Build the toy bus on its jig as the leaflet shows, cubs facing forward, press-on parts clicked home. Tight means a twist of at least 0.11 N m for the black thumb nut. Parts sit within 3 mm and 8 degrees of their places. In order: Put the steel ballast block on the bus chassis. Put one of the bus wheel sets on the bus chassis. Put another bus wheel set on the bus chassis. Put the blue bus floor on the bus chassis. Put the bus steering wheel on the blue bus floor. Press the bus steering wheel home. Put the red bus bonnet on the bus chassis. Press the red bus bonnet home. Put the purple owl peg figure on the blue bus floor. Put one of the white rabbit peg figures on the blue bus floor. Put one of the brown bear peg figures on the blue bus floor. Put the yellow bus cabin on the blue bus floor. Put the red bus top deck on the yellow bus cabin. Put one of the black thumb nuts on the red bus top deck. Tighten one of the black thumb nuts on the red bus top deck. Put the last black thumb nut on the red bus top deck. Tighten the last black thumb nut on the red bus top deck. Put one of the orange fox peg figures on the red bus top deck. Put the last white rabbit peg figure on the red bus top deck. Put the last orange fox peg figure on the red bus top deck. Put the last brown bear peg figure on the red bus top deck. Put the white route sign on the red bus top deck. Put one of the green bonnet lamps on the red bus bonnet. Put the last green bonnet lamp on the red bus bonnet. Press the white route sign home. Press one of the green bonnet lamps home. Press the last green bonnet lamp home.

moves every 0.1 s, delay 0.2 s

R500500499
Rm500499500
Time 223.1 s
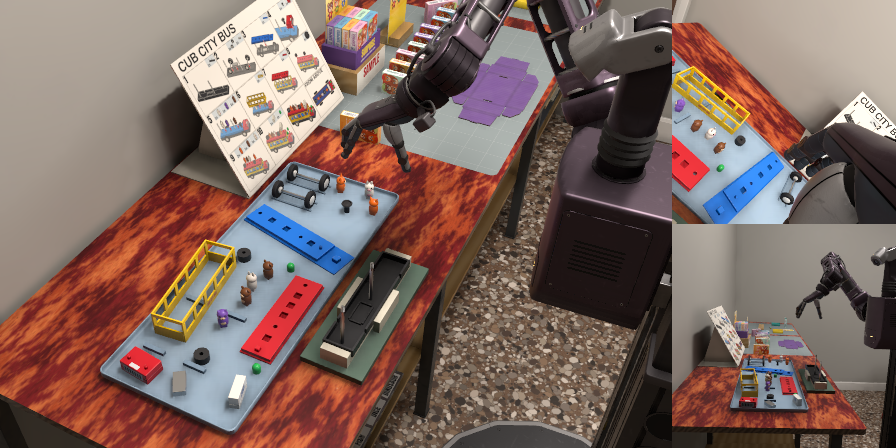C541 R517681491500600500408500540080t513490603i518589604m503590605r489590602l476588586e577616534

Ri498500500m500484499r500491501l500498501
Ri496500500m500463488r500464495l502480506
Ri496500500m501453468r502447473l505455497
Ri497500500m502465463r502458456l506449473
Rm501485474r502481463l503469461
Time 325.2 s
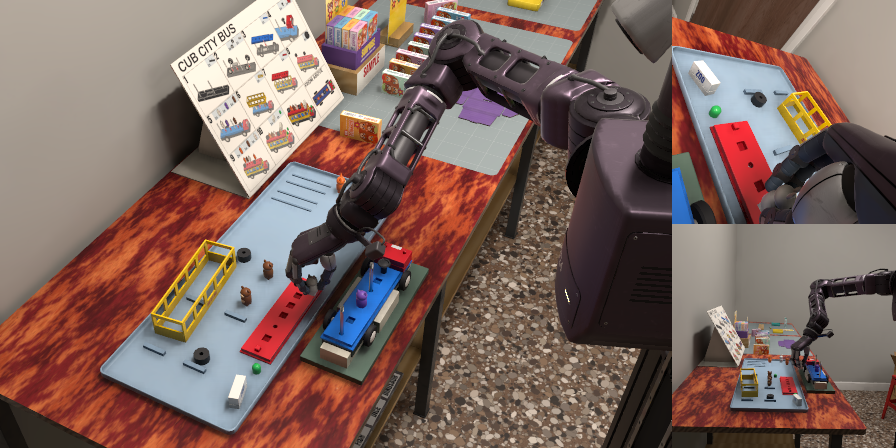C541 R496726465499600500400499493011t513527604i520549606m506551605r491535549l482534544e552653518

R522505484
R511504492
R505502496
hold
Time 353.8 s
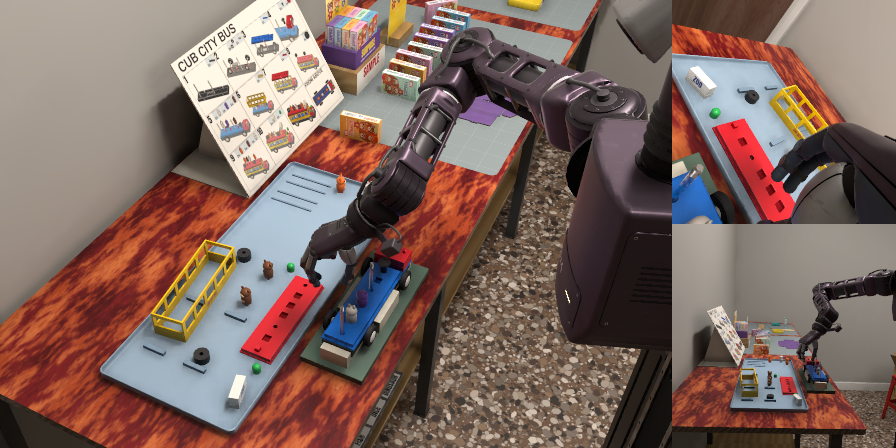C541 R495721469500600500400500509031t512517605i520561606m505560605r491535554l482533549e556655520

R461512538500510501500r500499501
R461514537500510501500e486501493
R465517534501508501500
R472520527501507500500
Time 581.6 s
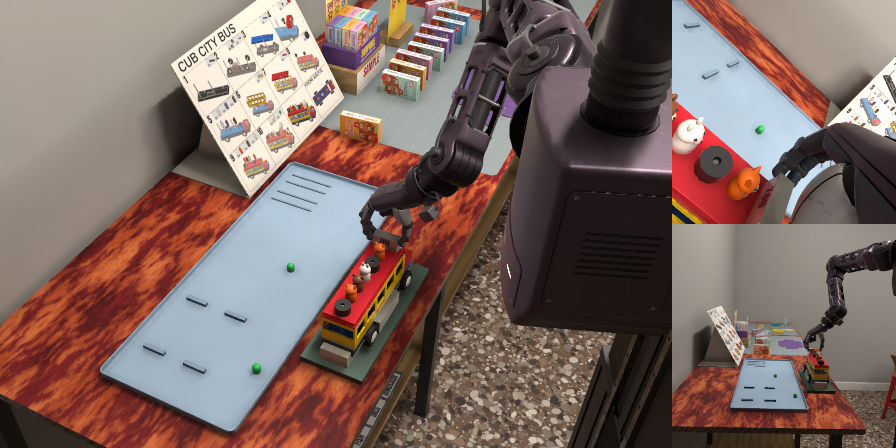C541 R522716486500600500411500545040t512512604i520564605m506564605r491535548l482534544e569622512

Rt501504500i500498500m500498500
Rt499500500i500499500m500499500
Rt500498500i500502500m500502500
Rt500496500i500504500m500504500
Rt500495500i500508500m500507500r500500502l500500501
Rt500497500i500506500
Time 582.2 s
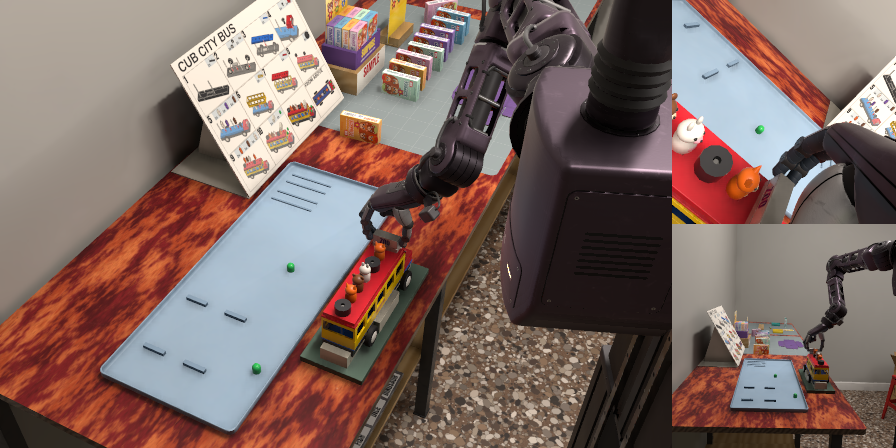C541 R522716486500600500411500545044t512509604i520566606m506567605r491535548l482534544e569622512

Rt500499500i500503500m500503500r500499505l500499504
hold
R499495499r500499504
R499486499r500500502l500500501
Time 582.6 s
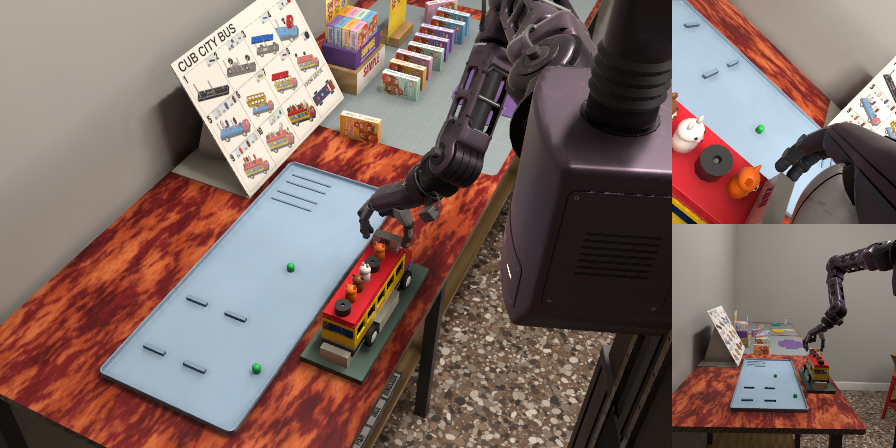C541 R522716486500600500411500545053t512507604i520572606m506572605r491534552l482534546e569622512

R493477493501498500500r500500502l500500501
R482471483500493500500l500500501
R469477473500487500500
R461490467500484500500l501500501
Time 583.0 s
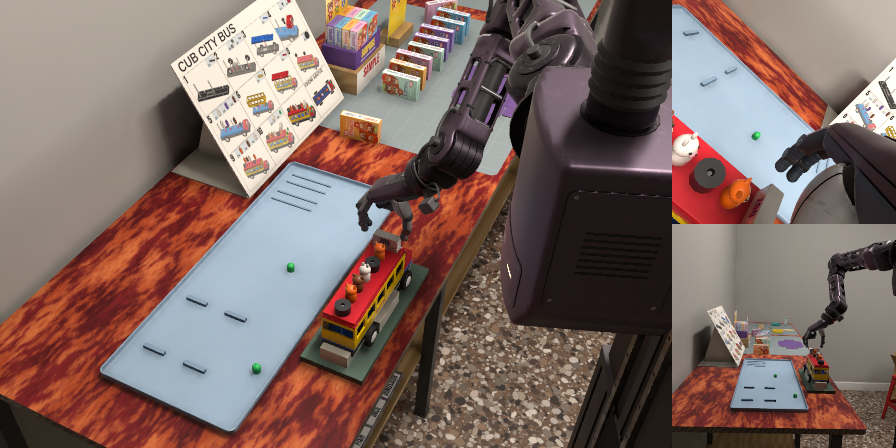C541 R519709483500600500409500542052t512507604i520572606m506572605r491534555l481533549e572619512

R458503464500482500500
R457509463500482500500
R457511463500481500500
R458511463500482500500e454520491
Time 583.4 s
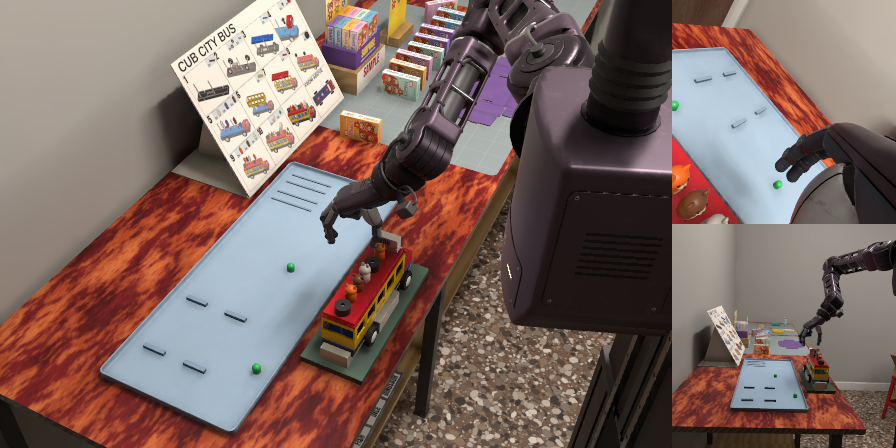C541 R504708470500600500402500520052t512507604i520572606m506572605r491534556l482533550e560626512

R458511463500482500500
R458511463500482500500
R459513463500482500500
R461517465500482500500
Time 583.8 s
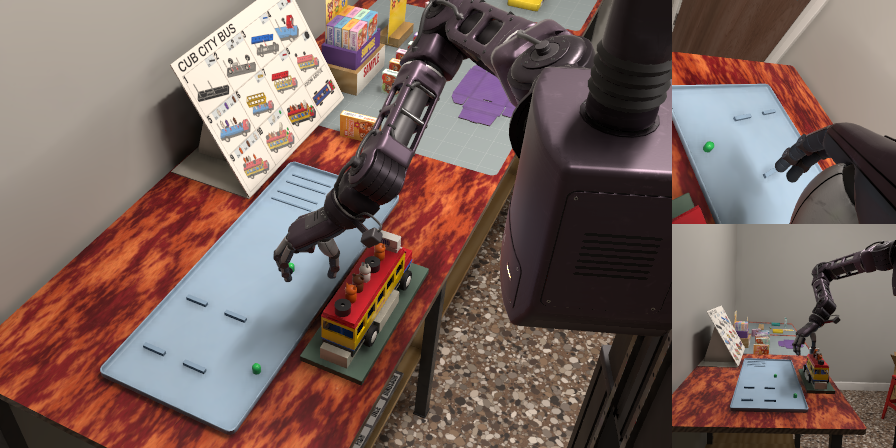C541 R489712458501600500400501498052t512507604i520572606m506572605r491534556l482533550e546632508

R465525469500484500500
R471536474500487500500
R481542481500492501500e476524475
R490542490500496501500e487524480
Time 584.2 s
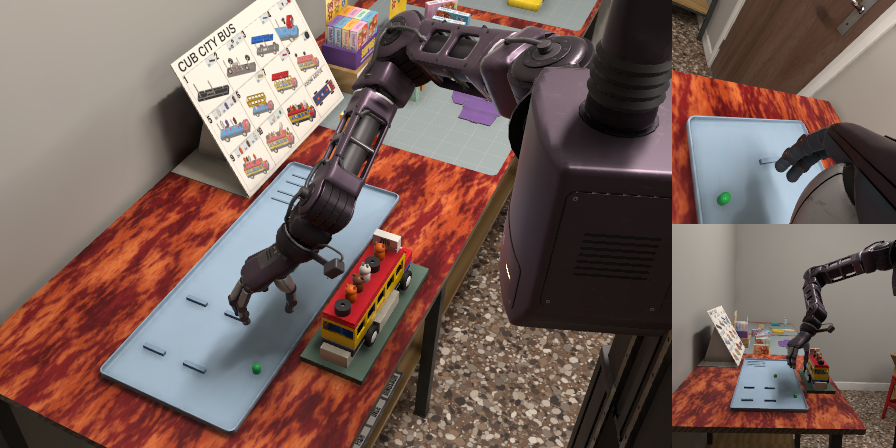C541 R474720445501600500403501475052t512507604i520572606m506572605r491534556l482533550e529639500

R497532496
R501516499500499500500
hold
hold
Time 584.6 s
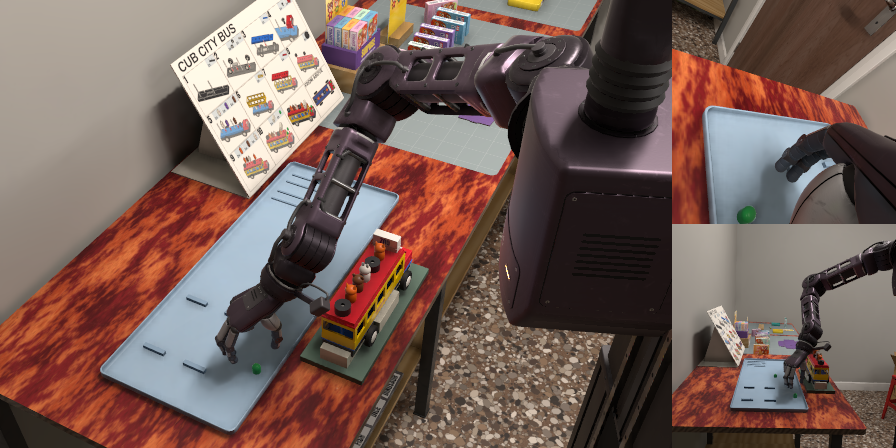C541 R470735441501600500405501469052t512507604i520572606m506572605r491534556l482533550e522649491

hold
Rt500506500i500495500m499494500
Rt500512500i500489500m499488500
Rt500512500i500489500m500488500
Rt500502500i499499500m500499500
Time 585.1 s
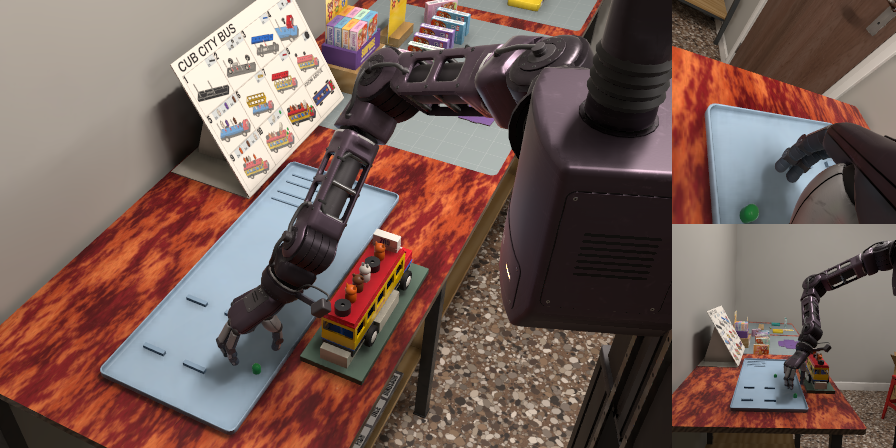C541 R470735441501600500405501469047t512509605i520569606m505569605r491534556l482533550e522649491

Rt501506499i499497499m500497499r500500498l500500499
Rt500499500m500499500r501500500l500499501
Rt500505499i500494499m500495499r500500499l500499500
Rt500502500i500497500m500498500r500500501l500500501
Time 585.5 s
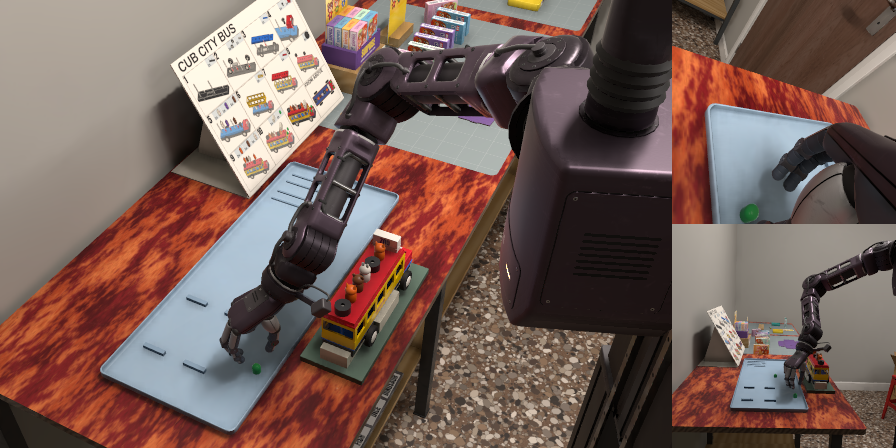C541 R470735441501600500405501469029t513519604i519561605m505560605r492534555l482533549e522649491

Rt500503500i500500501
Rt500500501i500500501
R500502499t500503500i500498500m500498500r500500499
R500512499500501501500t500499500i500499499m500500501r500499500
R501522500t500499500r500499500
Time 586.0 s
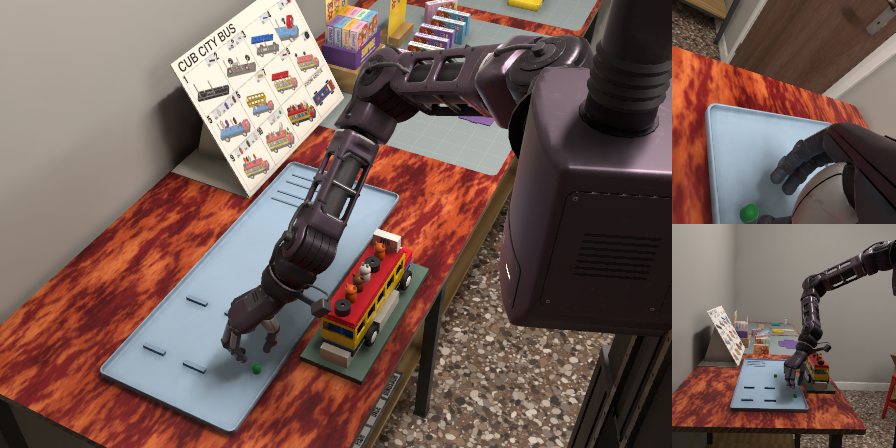C541 R470735441501600500405501469025t513521604i520559606m505558605r492534556l482533550e522649491

R501524500i500501500m500501500r500500501
R501519500
R500510499r500501500
R501504499
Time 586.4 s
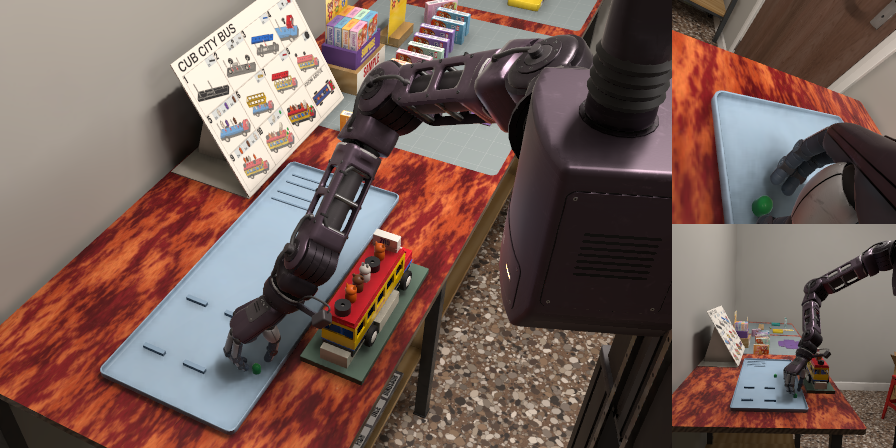C541 R470742441500600500405500470025t513521604i520558605m505558606r492533556l482533550e523654489

hold
hold
hold
Rt500505500i500496500m500495500
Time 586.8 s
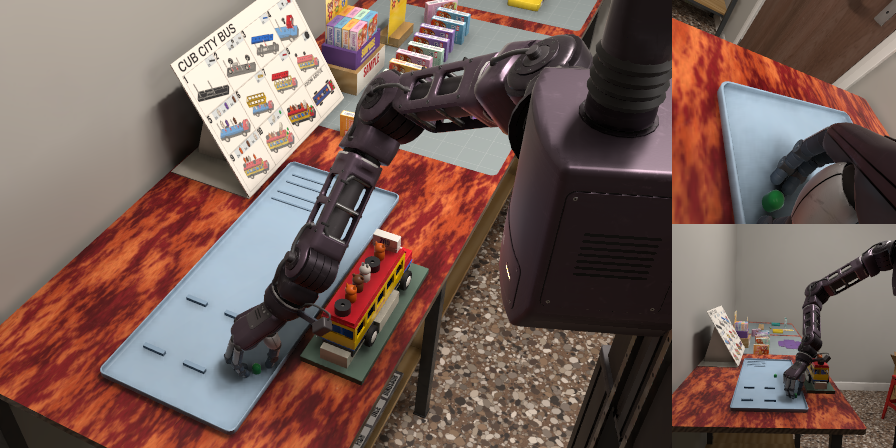C541 R470745441500600500405500470025t513520605i520558605m505558605r492534556l482533550e523656488

hold
Rt500505500i500496500m500495500
Rt500505500i500496500m500495500
Rt500504500i500496500m500495500
Rt500505500i500495500m500495500
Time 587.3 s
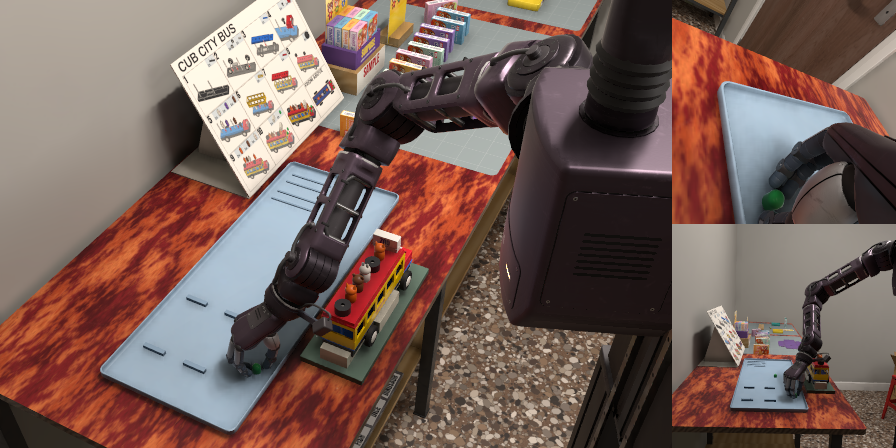C541 R470745441500600500405500470016t513525605i520554605m505553605r492534556l482533550e523656488

Rt500505500i500495500m500495500
Rt500501500i500499500m500499500
Rt500506498i500498499m500498499r500500499l500500499
Rt501507497m500498498r500500497l501500498
